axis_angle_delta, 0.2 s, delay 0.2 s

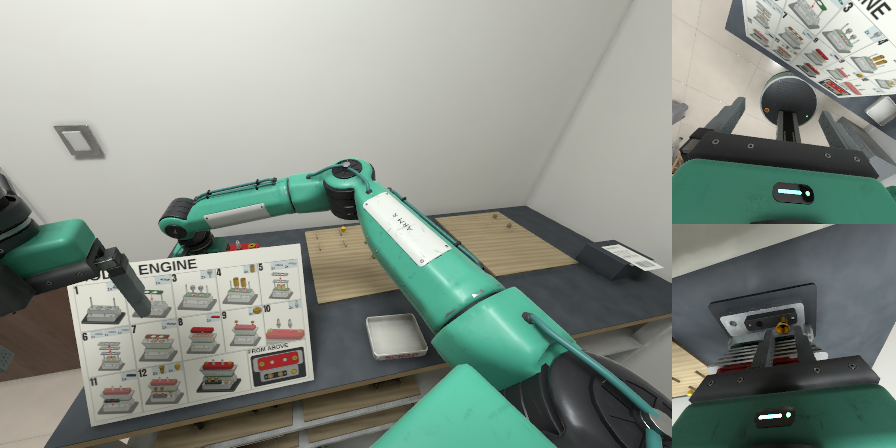R 701 -3 93, 18 -9 -98, 43 90 0, 29. L 411 124 317, 0 0 -100, 0 -100 0, 110. Base. Head -32 33. Camera 131 -46 556, 71 -45 -55, -53 -85 0

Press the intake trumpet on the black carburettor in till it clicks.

right position: -0.6 0.2 -1.0
left position: 0.0 0.0 0.0; rotation: 0.81 0.58 0.09 0.1
base: 0.0 0.0 0.0
